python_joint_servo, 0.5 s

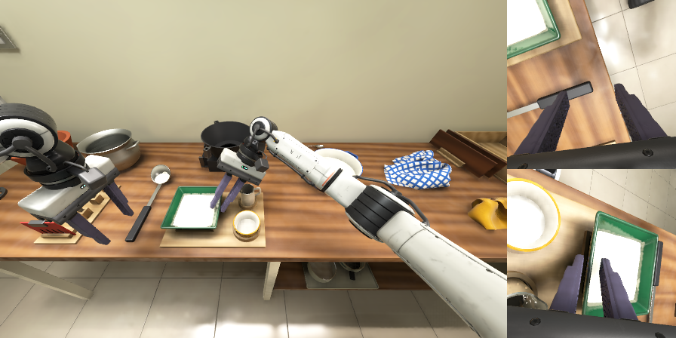R joints 65 1 -56 61 -92 92 -134, 461 105 64, -34 51 -79, 0 84 55, 24. L joints 89 74 -82 122 -89 98 -53, 369 337 111, 1 5 -100, -98 20 0, 65. Torso joints 313. Base. Head 0 42. Camera 154 0 488, 74 0 -67, 0 -100 0
right.servo_j([1.129, 0.026, -0.985, 1.059, -1.608, 1.603, -2.344])
right.gripper.move(0.024)
left.servo_j([1.550, 1.294, -1.435, 2.133, -1.552, 1.703, -0.932])
left.gripper.move(0.065)
torso.move(0.313)
base.move(0.000, 0.000, 0.000)
head.move(0.000, 0.734)

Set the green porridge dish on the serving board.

right.servo_j([1.167, 0.116, -0.941, 1.184, -1.548, 1.682, -2.270])
left.servo_j([1.551, 1.294, -1.435, 2.134, -1.551, 1.704, -0.932])
